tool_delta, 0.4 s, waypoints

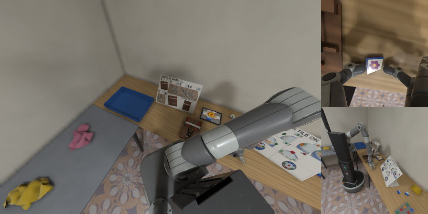R 526 912 233, 0 100 0, 95 0 -32, 43, tips 0 -34 158, 30 124 158, 0 32 161, -30 125 157. Base. Head -25 53. Camera 922, 0 79 61, 100 0 0

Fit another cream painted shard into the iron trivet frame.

R500500500500500500487t500506499i500502499m500493499r500500500 B500500500 E501500
